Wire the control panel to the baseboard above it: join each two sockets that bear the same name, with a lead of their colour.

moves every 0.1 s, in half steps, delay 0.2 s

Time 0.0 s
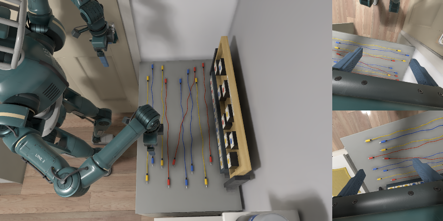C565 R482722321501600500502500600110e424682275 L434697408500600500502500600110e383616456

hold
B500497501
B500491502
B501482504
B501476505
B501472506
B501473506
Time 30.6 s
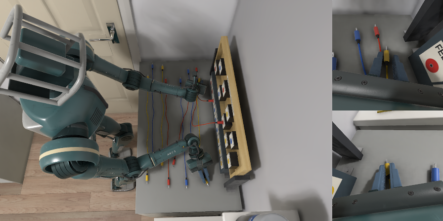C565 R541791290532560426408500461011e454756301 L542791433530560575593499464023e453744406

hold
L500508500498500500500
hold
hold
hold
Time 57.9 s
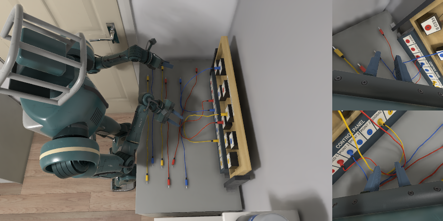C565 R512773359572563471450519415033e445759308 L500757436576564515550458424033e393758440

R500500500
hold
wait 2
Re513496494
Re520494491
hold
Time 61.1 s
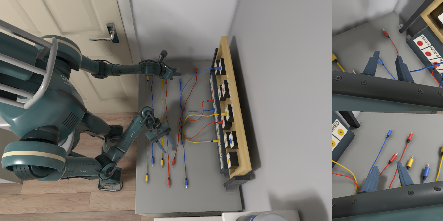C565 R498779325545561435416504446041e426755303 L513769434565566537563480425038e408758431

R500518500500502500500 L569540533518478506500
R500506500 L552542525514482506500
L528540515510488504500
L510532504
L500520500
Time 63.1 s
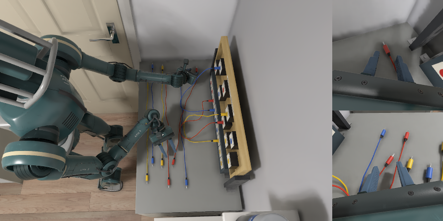C565 R499784322539560430412501452041e427754305 L534784445547560564581499441038e434748420

R517516466500500502500 L523522534
R513520472 L516524524
R508516482 L508522510
R504512490 L504516504
R508508500
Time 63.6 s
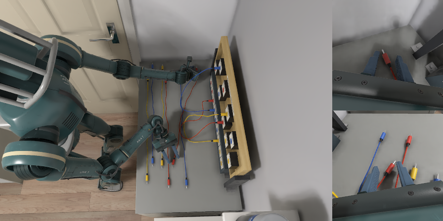C565 R502788314538560430412500453041e428754301 L539789452547560564581500441038e439742420

R520504510 L500504500
R522504514
R514510510
R508510504500500500460 L500504498500500500462
R504504502 L500504496
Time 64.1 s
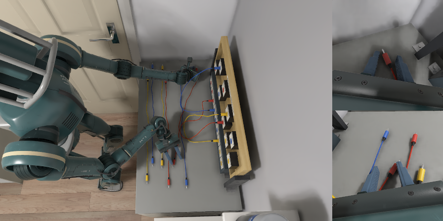C565 R506790315538560430412500453041e430752303 L540791453547560564581499441038e440742420

R502502504 L500504494
L500504494
hold
L500504496
hold
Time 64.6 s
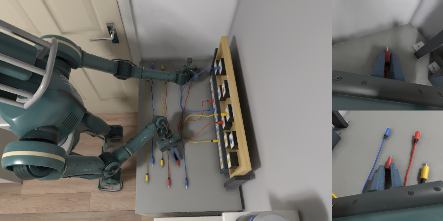C565 R507791316538560429412500453012e431752304 L540791452547560565581500441012e440742419

hold
hold
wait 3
R502504498500500500518
hold
hold
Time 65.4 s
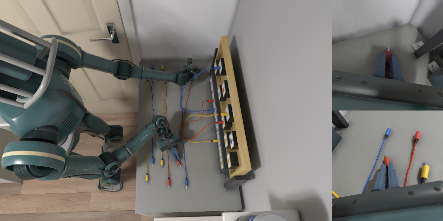C565 R507791316538560430412500453005e431752304 L540791452548560565581499441011e440742419

hold
hold
hold
R502500494
R508498484
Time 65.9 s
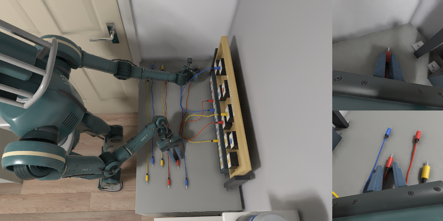C565 R507791316538560430412501453023e431752304 L540791452547560565581500441011e440742419

R510498482
R506500490
R502502498
hold
R500502500
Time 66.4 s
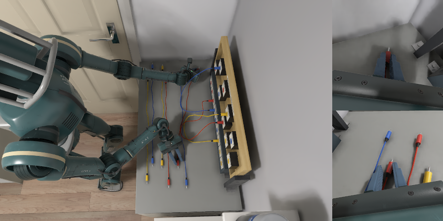C565 R508791313538560430412500453023e431752302 L540791452547560565581500441011e440742419

R500502500500500500477
hold
hold
hold
hold
hold
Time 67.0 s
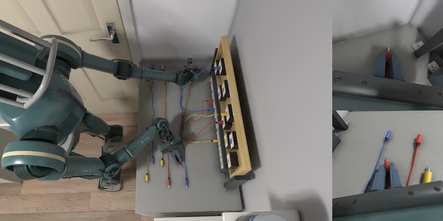C565 R508791313538560429412500453011e431752303 L540791452548560565581499441011e440742419

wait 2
R504490506502496498500 L498498496500502502500
R506474516506492496500 L496488492502506502500
R509450530510486494500 L492472488504510502500
R513430542514480492500 L488458482506516502500
R517416550516476490500 L484446476510520504500
R517412552518476490500 L485440472512524506500
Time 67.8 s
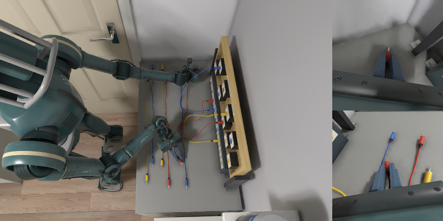C565 R509785317544562435415505448011e431752301 L539788450550559563578501438011e438744421

R515414556518474488500 L483436470512524506500
R513420560518474488500 L483438470510524506500
R511428566520474488500 L483438470510524506500
R509436568520474488500 L485440472512524506500e482506520
R507442572520474488500 L487454472512526504500
